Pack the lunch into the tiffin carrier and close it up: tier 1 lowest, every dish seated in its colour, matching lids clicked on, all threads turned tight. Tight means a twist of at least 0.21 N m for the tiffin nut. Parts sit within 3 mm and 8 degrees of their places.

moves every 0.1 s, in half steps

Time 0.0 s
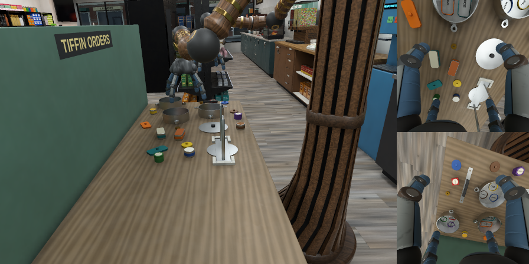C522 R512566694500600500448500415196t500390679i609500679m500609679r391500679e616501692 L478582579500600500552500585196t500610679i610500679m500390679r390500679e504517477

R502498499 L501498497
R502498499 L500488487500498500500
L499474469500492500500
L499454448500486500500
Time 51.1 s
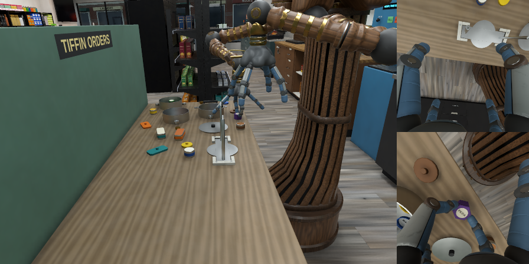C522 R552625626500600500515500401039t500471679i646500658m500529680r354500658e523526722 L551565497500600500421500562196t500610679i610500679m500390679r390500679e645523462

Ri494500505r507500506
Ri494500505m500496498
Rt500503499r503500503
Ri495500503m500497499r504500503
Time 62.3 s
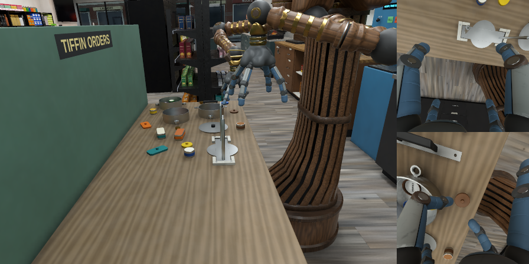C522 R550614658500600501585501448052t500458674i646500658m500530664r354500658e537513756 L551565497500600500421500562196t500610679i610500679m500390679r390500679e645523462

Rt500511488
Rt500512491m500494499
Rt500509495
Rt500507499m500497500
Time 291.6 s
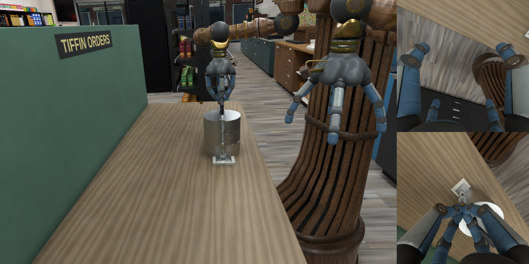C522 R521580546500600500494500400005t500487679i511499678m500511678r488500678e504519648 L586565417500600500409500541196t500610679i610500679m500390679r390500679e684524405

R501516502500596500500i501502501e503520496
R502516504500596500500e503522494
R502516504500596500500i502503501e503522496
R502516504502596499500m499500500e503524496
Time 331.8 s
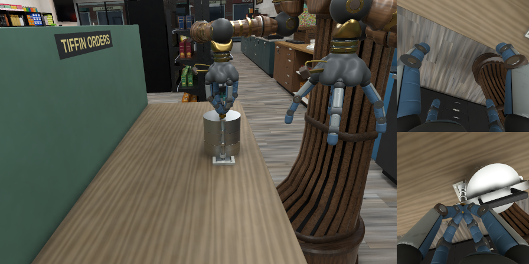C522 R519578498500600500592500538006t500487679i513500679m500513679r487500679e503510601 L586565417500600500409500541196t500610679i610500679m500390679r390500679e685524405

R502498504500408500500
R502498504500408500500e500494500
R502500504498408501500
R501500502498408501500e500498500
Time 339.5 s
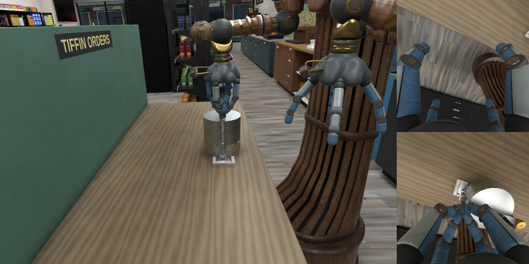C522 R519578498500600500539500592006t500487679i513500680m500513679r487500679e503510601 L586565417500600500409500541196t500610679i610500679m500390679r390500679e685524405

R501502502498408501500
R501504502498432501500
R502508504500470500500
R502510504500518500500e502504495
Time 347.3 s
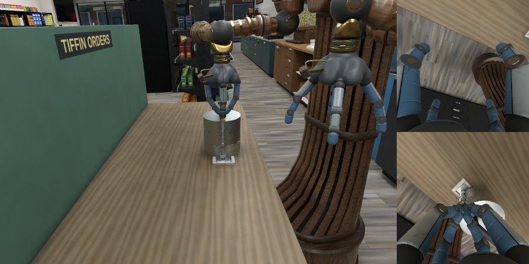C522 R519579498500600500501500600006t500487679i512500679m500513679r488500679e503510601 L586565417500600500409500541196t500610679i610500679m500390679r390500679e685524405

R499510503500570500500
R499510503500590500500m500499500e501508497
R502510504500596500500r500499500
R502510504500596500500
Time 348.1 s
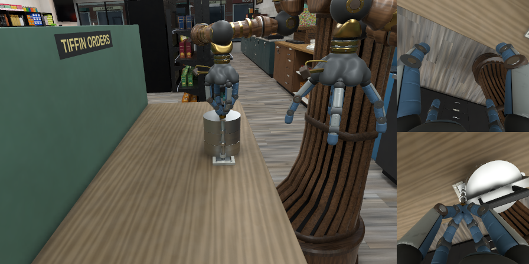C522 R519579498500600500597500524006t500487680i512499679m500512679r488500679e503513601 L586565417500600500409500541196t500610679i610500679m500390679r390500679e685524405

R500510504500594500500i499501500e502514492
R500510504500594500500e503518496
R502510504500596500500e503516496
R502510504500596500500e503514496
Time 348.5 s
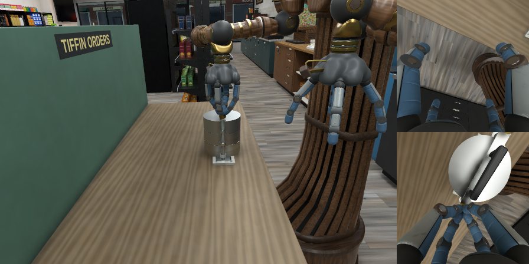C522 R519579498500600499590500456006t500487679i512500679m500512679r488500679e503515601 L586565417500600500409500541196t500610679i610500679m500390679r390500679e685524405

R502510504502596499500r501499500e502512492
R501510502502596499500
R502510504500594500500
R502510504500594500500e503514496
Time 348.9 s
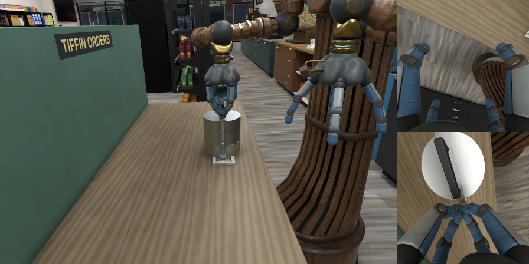C522 R519579498500600500547500412006t500487680i512499679m500512679r488500679e503518601 L586565417500600500409500541196t500610679i610500679m500390679r390500679e685524405

R502510504500596500500i499502500
R502510504500596500500
R502510504499596498500r500499500e504522495
R502510504501594497500e503514494
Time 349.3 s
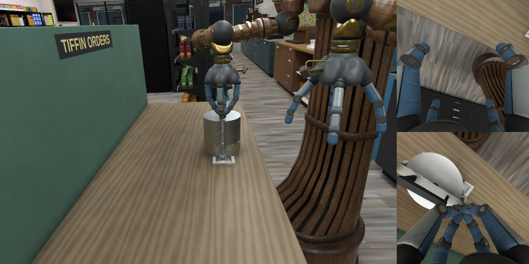C522 R519579498499600499470499405006t500487680i512500679m500512679r488500679e504520601 L586565417500600500409500541196t500610679i610500679m500390679r390500679e685524405

R502510504502594499500i500501500e503516494
R502510504500596500500e504522495
R502510504500596500500e504520495
R502510504500596500500e504520495
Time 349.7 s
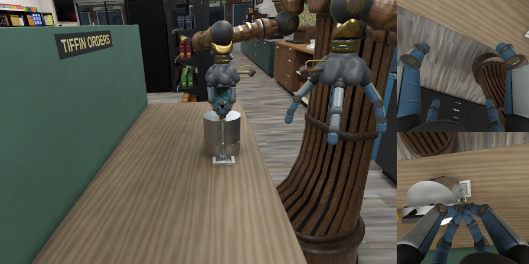C522 R519579498499600500415499447006t500487680i512500679m500512679r488500679e504522600 L586565417500600500409500541196t500610679i610500679m500390679r390500679e685524405

R502510504499596498500e505526497
R502510504499598498500e505524497
R502510504500600500500e506524494
R502510504500600500500e506524494
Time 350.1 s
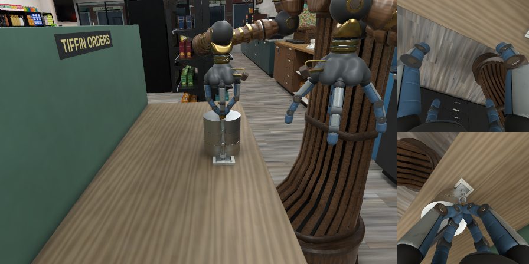C522 R519579498499600500401500517006t500487680i512500679m500512679r488500679e505526600 L586565417500600500409500541196t500610679i610500679m500390679r390500679e685524405

R502510504500598500500e506524494
R502510504500598500500e507528496
R501510502499600498500m499499500e508528494
R501510502499574498500i500501500e506520494
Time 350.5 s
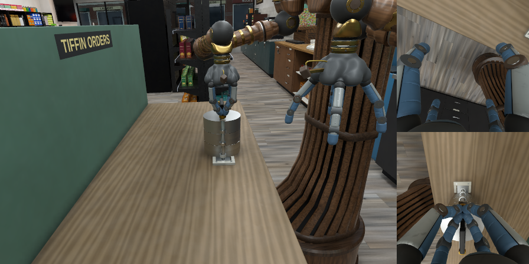C522 R519579498500600500438500579006t500487680i512500679m500512679r488500679e506531599 L586565417500600500409500541196t500610679i610500679m500390679r390500679e685524405

R504510503500534500500
R504510503
Rr500500501
Rr500500501
R502506504r500501500
R502500504r499500500
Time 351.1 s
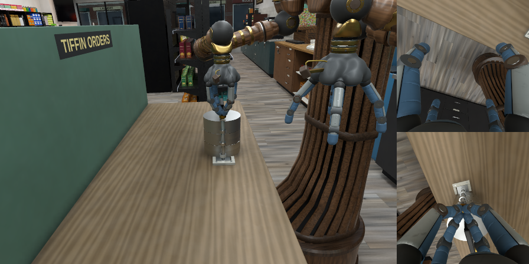C522 R519579498500600500450500587006t500487680i512500679m501512679r489500679e506531599 L586565417500600500409500541196t500610679i610500679m500390679r390500679e685524405

R502496504500476500500
R502494504500436500500
R502494504500412500500i499500500m500499500e496478500
R504496503500406500500
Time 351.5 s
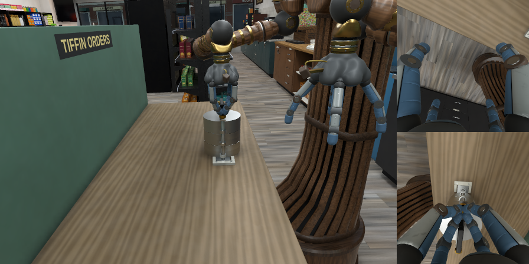C522 R519579498500600500420500560006t500487680i513500679m500513680r487500679e506529599 L586565417500600500409500541196t500610679i610500679m500390679r390500679e685524405

R503496501498404501500e496480500
R501498502498404501500m500499499
R500500504500404500500e496480497
R502498504500404500500
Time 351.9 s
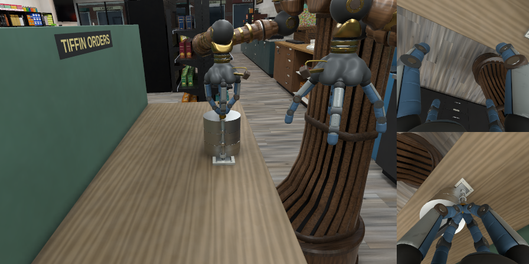C522 R519579498500600500400500491006t500487680i513500680m500513680r487500679e505525600 L586565417500600500409500541196t500610679i610500679m500390679r390500679e685524405

R501498502500404500500
R501500502500404500500e498484496
R502498504500404500500
R502496504500406500500
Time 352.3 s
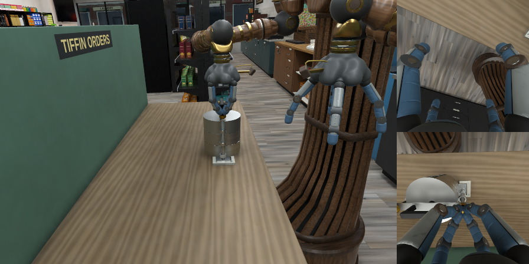C522 R519579498500600500426500433007t500487680i513500679m500513679r487500679e504521601 L586565417500600500409500541196t500610679i610500679m500390679r390500679e685524405

R502500504500408500500e500490496
R501500502500408500500
R501498502500408500500e499488498
R502498504500408500500
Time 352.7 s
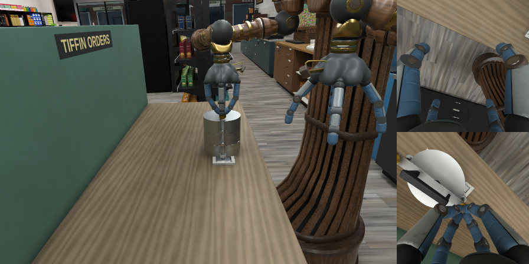C522 R519579498500600500496500400007t500487680i513500679m500513679r487500679e504519601 L586565417500600500409500541196t500610679i610500679m500390679r390500679e685524405

R502498504501408502500e499488498
R501498502500408500500
R501498502500408500500e499490498
R502500504498408501500
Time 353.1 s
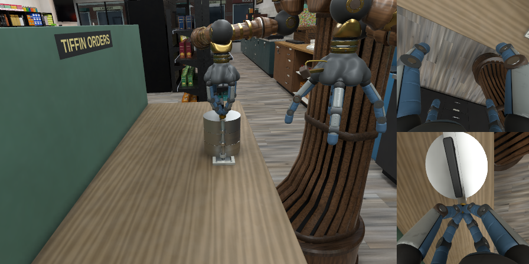C522 R519579498500600500562500422007t500487680i513500679m500513679r487500679e503517601 L586565417500600500409500541196t500610679i610500679m500390679r390500679e685524405

R502498504498408501500e499488498
R501496502500408500500
R503498501500408500500
R504500503500406500500e500490496
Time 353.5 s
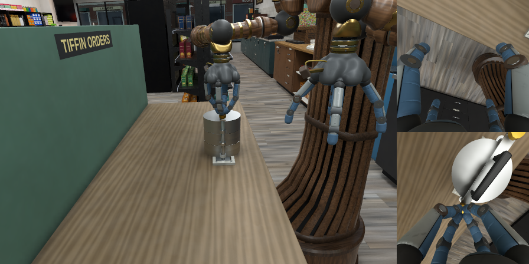C522 R519578498500600500598500480007t500487679i513500679m500513679r487500679e503515601 L586565417500600500409500541196t500610679i610500679m500390679r390500679e685524405

R502498504499406503500
R501498502498408501500
R502498504500408500500e501498497
R502498504500408500500
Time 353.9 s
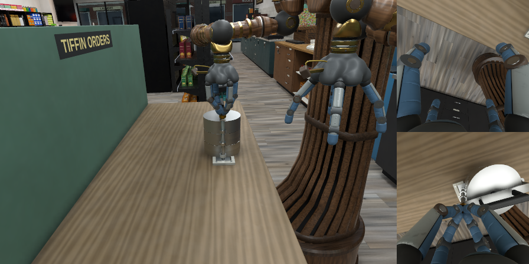C522 R519578498500600500587500549007t500487679i513500679m500513679r487500679e503513601 L586565417500600500409500541196t500610679i610500679m500390679r390500679e685524405

R501498502500408500500e500488496
R501500502500408500500
R502498504498408501500
R502502504498408501500e500498500
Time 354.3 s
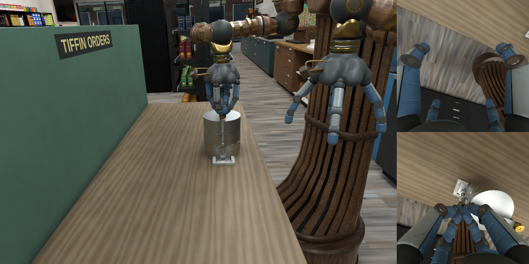C522 R519579498500600500534500594007t500487679i513500680m500513679r487500679e503512601 L586565417500600500409500541196t500610679i610500679m500390679r390500679e685524405

R502508504500428500500
R503514501500466500500
R504516503500514500500r501500500
R502516504500560500500r501500500e502514495
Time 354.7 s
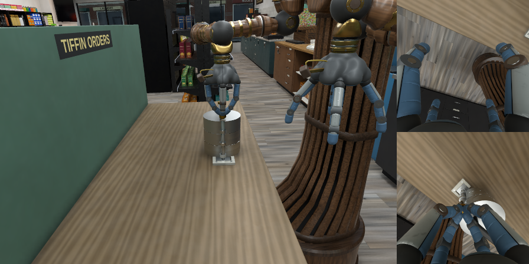C522 R519579498499600500508500600006t500487680i512500679m500512679r488500679e503512601 L586565417500600500409500541196t500610679i610500679m500390679r390500679e685524405

R501516502499586498500m500499500e502514495
R501516502499594498500m500499500e502518499
R502516504500596500500e503518496
R502516504500596500500e502516499
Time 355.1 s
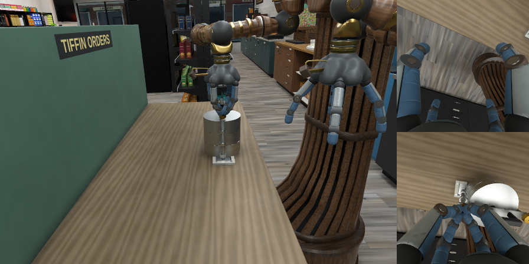C522 R519579498500600500568500573006t500487680i512500679m500512679r488500679e503513601 L586565417500600500409500541196t500610679i610500679m500390679r390500679e684524405

R501516502500596500500r501500500e502518499
R501516502500596500500e503520496
R501516502500596500500e503518496
R501516502500594500500e503518496
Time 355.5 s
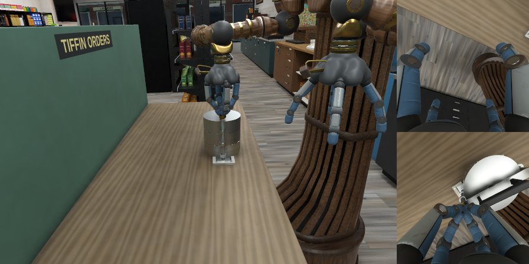C522 R519579498500600500599500511006t500487680i512500679m500512679r488500679e503515601 L586565417500600500409500541196t500610679i610500679m500390679r390500679e685524405

R501516502500594500500e503520496
R502516504500596500500e503518496
R502516504500596500500e503518496
R500516504500596500500i500501500e504524498
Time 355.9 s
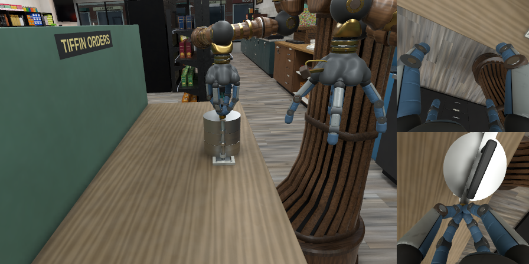C522 R519579498500600500583500444006t500487680i512500679m500512679r488500679e503517601 L586565417500600500409500541196t500610679i610500679m500390679r390500679e684524405

R500516504500596500500e504524498
R502516504500596500500e504522498
R502516504500596500500m499499500e503518494
R502516504502594499500e504522495
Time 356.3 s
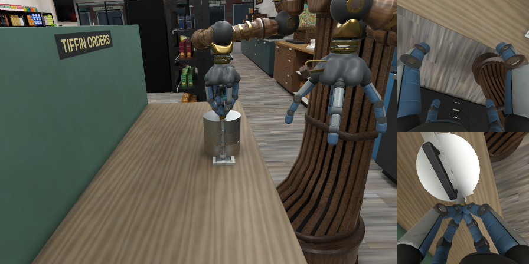C522 R519579498499600499526500404006t500487680i512499679m500512679r488500679e504520601 L586565417500600500409500541196t500610679i610500679m500390679r390500679e685524405

R502516504502594499500e504522495
R502516504500596500500e504520495
R502516504500596500500e505526497
R502516504499596498500e505528497
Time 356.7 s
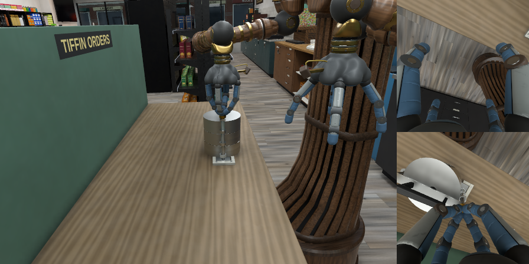C522 R519579498499600500457499409006t500487680i512499679m500512679r488500679e504523600 L586565417500600500409500541196t500610679i610500679m500390679r390500679e685524405

R502516504501596497500e505526497
R502516504501598497500e506526494
R502516504500598500500r500499500e507530496
R503516505500598500500m496499500e507528496
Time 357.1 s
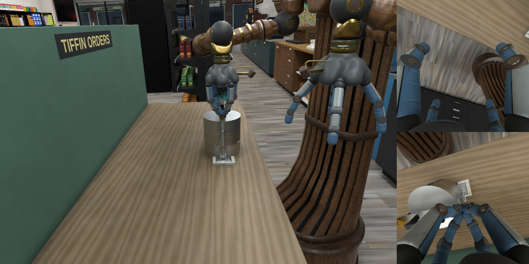C522 R518579498499600500408499460006t500486680i512498679m502512679r488503679e505527600 L586565417500600500409500541196t500610679i610500679m500390679r390500679e685524405

R505516504499600498500r500496500e507528496
R504516503501600497500m496500500e508530494
R505516504501600497500m495500500r500495500e508528494
R505516504500600500500
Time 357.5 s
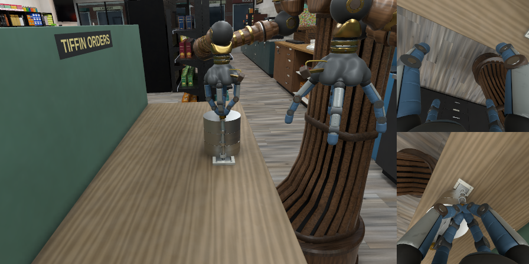C522 R518579498500600500403500523006t500486680i512498679m503511679r488503679e506531599 L586565417500600500409500541196t500610679i610500679m500390679r390500679e685524405

R503516505500600500500r501495500
R503516505501600497500i500503501m495501501r500498501e511534494
R505510504501582497500i500504501r500500501e504512495
R506498506502542499500m493501501r499500501e496482497
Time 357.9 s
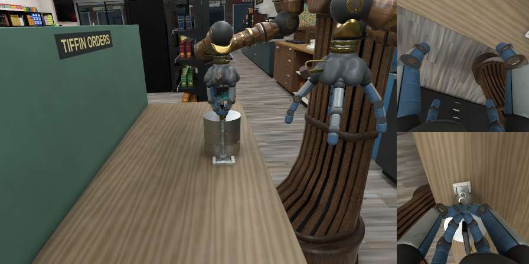C522 R518580497500600499442500582006t500486680i512498679m501511678r489499678e507535598 L586565417500600500409500541196t500610679i610500679m500390679r390500679e685524405

R503490505500506500500i500504500e491466500
R502492504500482500500i500502500m500499500e492468502
R502494504500458500500i499499499m502499499e488452504
R502498504500434500500e490456503
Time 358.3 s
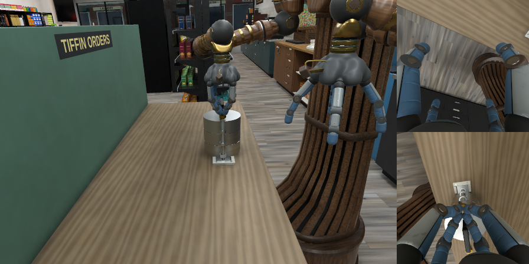C522 R519579498500600500442500581007t500487680i512502679m498513680r487499680e505526600 L585565417500600500409500541196t500610679i610500679m500390679r390500679e685524405

R501496502500418500500
R501498502500410500500e497482499
R502500504500406500500
R502498504499406498500
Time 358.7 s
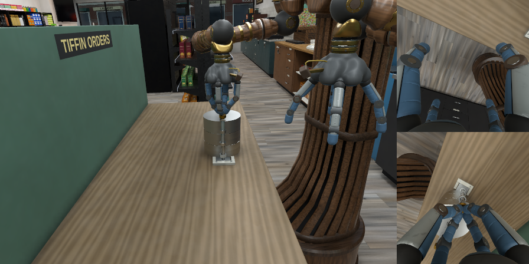C522 R519578498499600500403499522007t500487680i512501679m499513679r487500680e504521600 L586565417500600500409500541196t500610679i610500679m500390679r390500679e685524405

R502498504499406498500e499490498
R501498502500406500500
R501498502500416500500e499484494
R502500504500452500500
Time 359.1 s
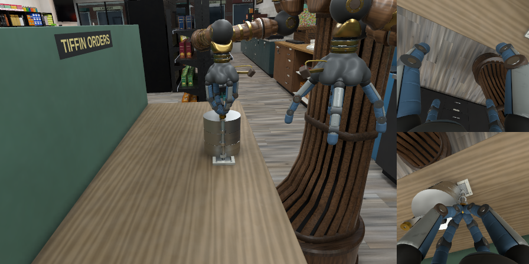C522 R519578498500600500411500455007t500487680i512501679m499513679r487500680e504519601 L586565417500600500409500541196t500610679i610500679m500390679r390500679e685524405

hold
hold
R503498501500460500500
R503498501500420500500
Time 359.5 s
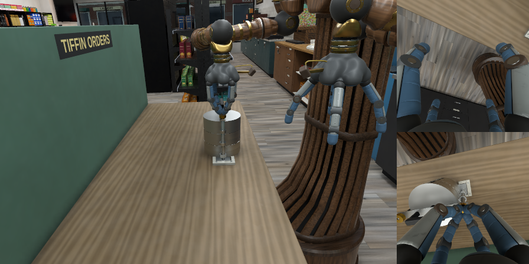C522 R519578498500600500421500439007t500487680i512501679m499513679r487500680e504518601 L586565417500600500409500541196t500610679i610500679m500390679r390500679e685524405

R501498502498406501500e500490496
R501498502498406501500
R502498504500406500500e500490496
R502500504501404502500
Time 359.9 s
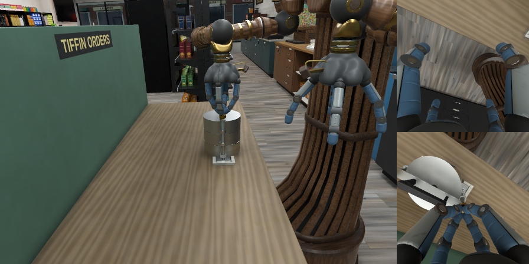C522 R519578498500600500480500402007t500487680i512501679m499513679r487500680e503516601 L586565417500600500409500541196t500610679i610500679m500390679r390500679e685524405

R501500502501404502500e500488496
R503498501500406500500
R502498504500406500500e500490496
R502500504500404500500
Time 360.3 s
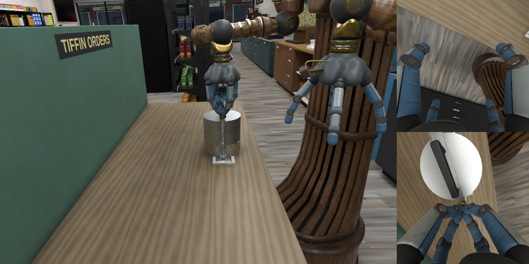C522 R519578498500600500550500414007t500487680i512501679m499513679r487500680e503514601 L586565417500600500409500541196t500610679i610500679m500390679r390500679e685524405

R501498502500404500500
R501498502500406500500e501492493
R502500504498406501500
R502502504498406501500e500496500
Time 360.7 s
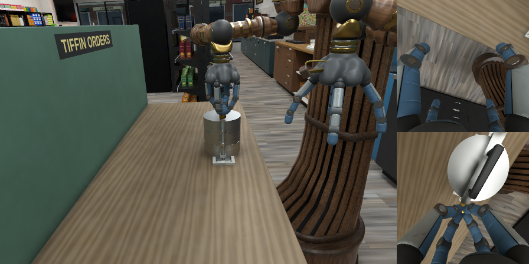C522 R519579498500600500595500469007t500487680i512501679m499513679r487500680e503513601 L586565417500600500409500541196t500610679i610500679m500390679r390500679e685524405

R502508504500430500500
R501514502500470500500
R503514501500518500500
R502514504500564500500m501499500r500501500e502510495
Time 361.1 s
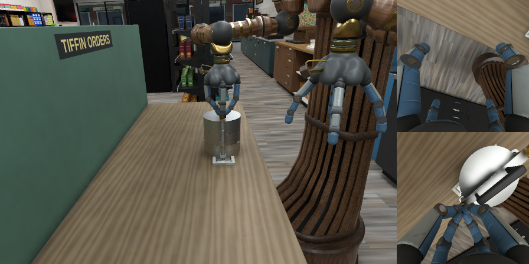C522 R519579498500600500600500498006t500487680i512500679m500512679r488499679e503513601 L586565417500600500409500541196t500610679i610500679m500390679r390500679e685524405

R502514504500590500500r500501500e502508495
R500514504500598500500e502512495
R501514502500598500500m499500500
R499514503502598499500m497500500
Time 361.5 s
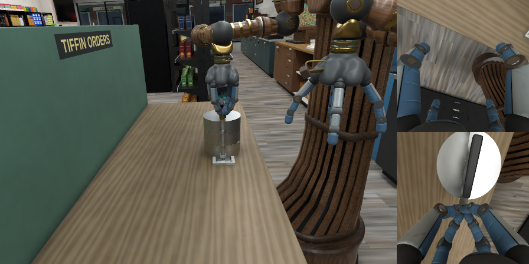C522 R519580498500600499573500431006t500486680i512498678m503512679r488503679e503515601 L586565417500600500409500541196t500610679i610500679m500390679r390500679e684524405

R500514504502598499500e503518494
R502514504500598500500m496500501r499496501e503514496
R502514504500600500500i500504501m496500501r499496501e503516496
R500514504502600499500m495500501r499495501e503520494
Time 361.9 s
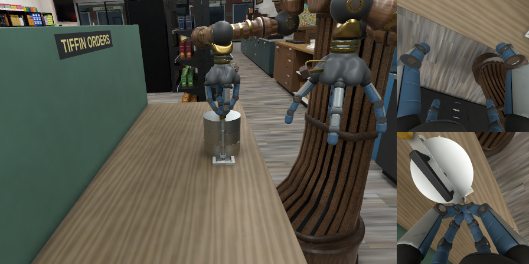C522 R519580497500600499509499400007t500486680i512498678m503512679r488503679e503517601 L586565417500600500409500541196t500610679i610500679m500390679r390500679e685524405

R500516504502598499500r499494501e504522498
R500516504500598500500m495500501r499495501e504522498
R500516504500598500500m494500501e504522498
R500516504502598499500r499496501e504524495
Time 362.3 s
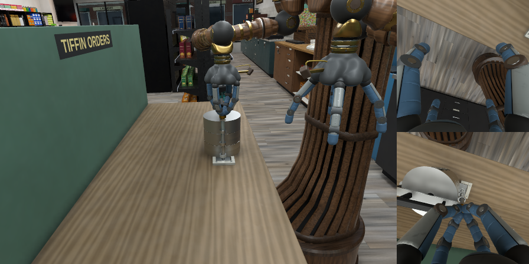C522 R519579497499600499440499420006t500486680i511498679m501511679r489500679e504519601 L586565417500600500409500541196t500610679i610500679m500390679r390500679e685524405

R500512504502586499500e503516494
R499500507502550499500i501502500m493501500
R500490509502518499500m492502500
R501490506i499501499m497501500r500501500
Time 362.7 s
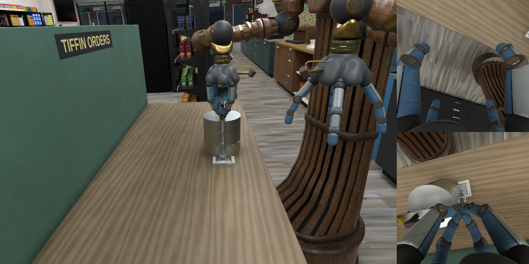C522 R519579498500600500414500449007t500486680i512500679m497512679r487498680e504521600 L585565417500600500409500541196t500610679i610500679m500390679r390500679e684524405

Rm502499500r501502499
Rm503499499
Rm503498499
hold
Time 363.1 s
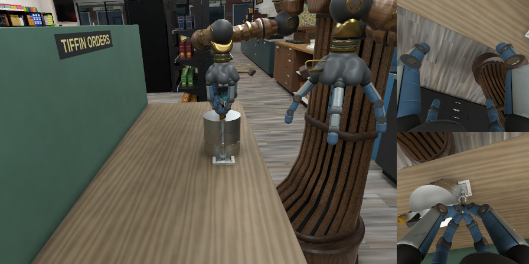C522 R519578498500600500414500450007t500487680i512500679m499513679r488500679e504520600 L586565417500600500409500541196t500610679i610500679m500390679r390500679e685524405

Rt500500499i501500500m501500499r499500500
R502498504498486501500t500495499i506500500m500505499r494500500
R502498504498468501500t500489500i511500500m500511500r488500500
R501498502500458500500t500488500i513500500m500513500r487500500
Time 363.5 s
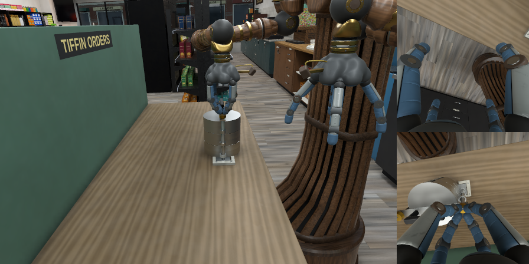C522 R519578498500600500420499440016t500482679i517500679m500517678r483500679e504520601 L586565417500600500409500541196t500610679i610500679m500390679r390500679e685524405

R501498502500454500500t500491500e500490496
R501500502500454500500
R502500504500456500500
R502506504500470500500
